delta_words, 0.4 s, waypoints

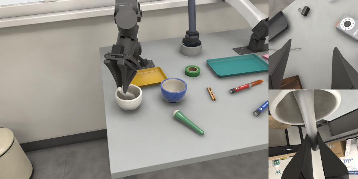R -60 394 522, -24 70 -67, 92 -7 -40, 15. L 597 362 689, 11 65 -75, -78 53 35, 75. Camera 1289, -4 60 80, 100 6 0

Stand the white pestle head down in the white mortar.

R left 1 down 6 near 4 tipaway 0 close 10
